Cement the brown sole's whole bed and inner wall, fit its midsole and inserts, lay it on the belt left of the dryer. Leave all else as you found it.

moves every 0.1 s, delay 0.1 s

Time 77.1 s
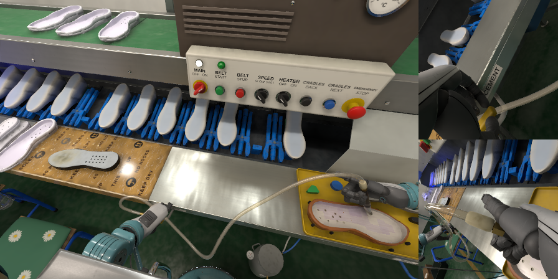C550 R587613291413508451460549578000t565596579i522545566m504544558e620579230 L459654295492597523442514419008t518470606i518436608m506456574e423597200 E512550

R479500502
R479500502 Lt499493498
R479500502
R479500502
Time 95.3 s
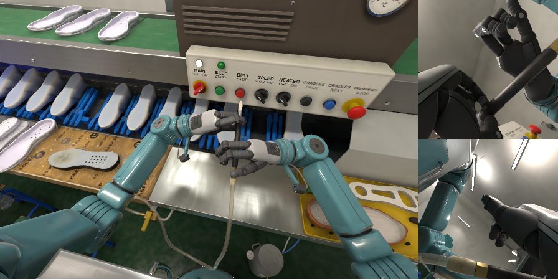C550 R508588306412547495454412486000t565596580i523572601m505575607e581602250 L522581332597517514478588542004t517467606i518440608m507455563e434605279 E512550

R523483490 L494499501498497503500
R521492493 L485500503495492507500
R519498495 L477500504492488510500
R518500496 L475500504491487511500
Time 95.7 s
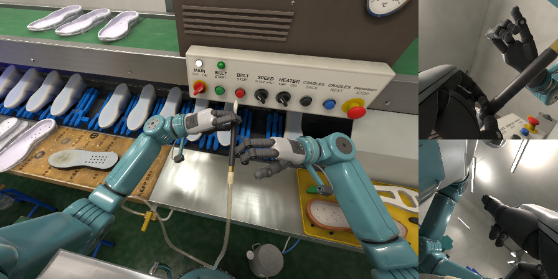C550 R519583302412547495454412486000t565596580i523572601m505575607e589601246 L516581333594527523466588533004t517467606i518440608m507455563e426605276 E512550

R519500496 L475500504490487511500
R519500496 L476500505491487511500e456487496
R515500497 L476500505491487512500e454481499
R507500498 L475500505491487511500e455475502
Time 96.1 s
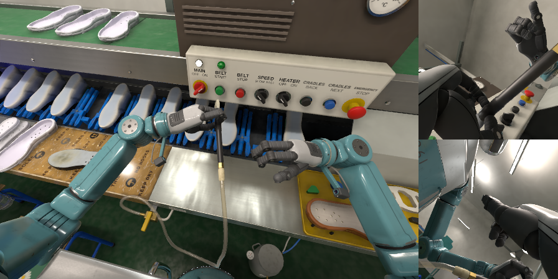C550 R526583300412547495455412486000t565596580i523572601m505575607e592600244 L507582335584544534449585516004t517467606i518440608m507455563e413602274 E512550

L476500505491487511500t503491495e456469504
L476501505491487511500e458464506
L476500505491487511500e465466505
L476500505490487511500e477478500
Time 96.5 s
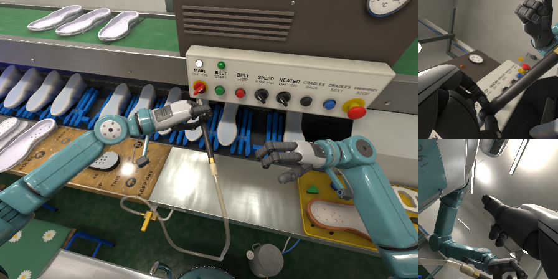C550 R527583300412546495455412486000t565596580i523572601m505575607e593600243 L495583338565563542433574493004t517467606i518440608m507455563e391586276 E512550

L477500506490487511500
L477500507490486511500
L476501507491486511500
L475501507491486511500
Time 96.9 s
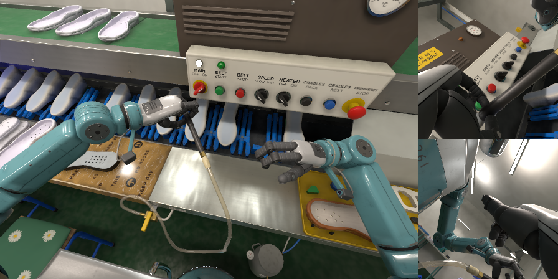C550 R527583300412547495455412486000t565596580i523572601m505575607e593600243 L485584340548576544426562473004t517467606i518440608m507455563e389584275 E512550

L476501507491486511500
L477501507491487511500
L477501507490487511500
L477501507490487511500
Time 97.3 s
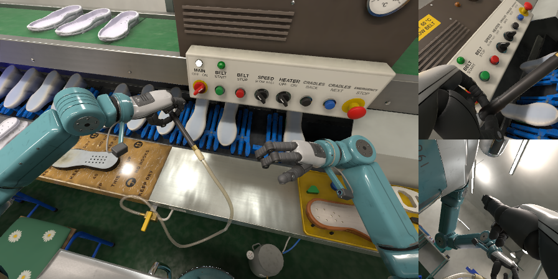C550 R527583300412547495455412486000t565596580i523572601m505575607e593600243 L474585343526588541425545451004t517467606i518440608m507455563e388582276 E512550

L477501507491487512500
L477501507491487512500
L477502507491487511500
L476502507491487511500
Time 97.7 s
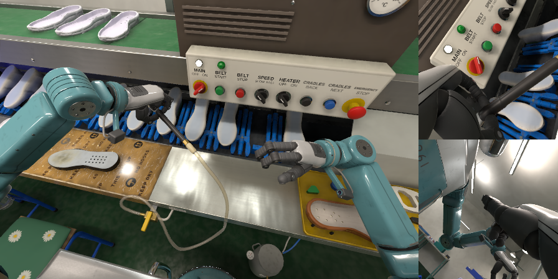C550 R527583300412547495455412486000t565596580i523572601m505575607e593600243 L464585346504595531430525433004t518467606i518440608m507455563e388578282 E512550

L476503507491487512500
L477503507491487512500
L473505508492488509500
L464508508495491506500
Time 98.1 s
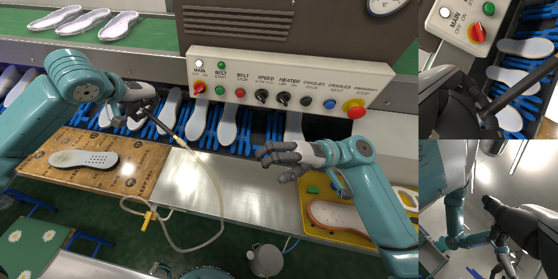C550 R527583300412547495455412486000t565596580i523572601m505575607e593600243 L451587349481597516444503417004t518467606i518440608m507455563e390573288 E512550

L454510509498493503500
L449513509499494501500
L448514509500495500500
L448515508500496500500
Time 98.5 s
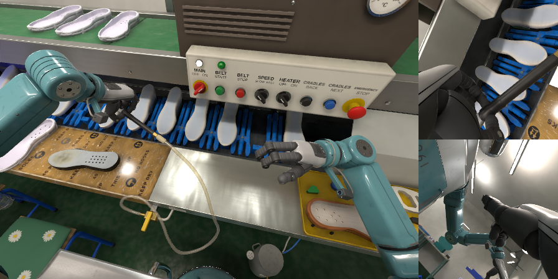C550 R527583300412547495455412486000t565596580i523572601m505575607e593600243 L430593353478597512451500413004t518467606i518440608m507455563e379567278 E512550

L448514508500495500500
L447515509500495500500
L447515509500495500500e486482480
L448515507500495500500e490486483
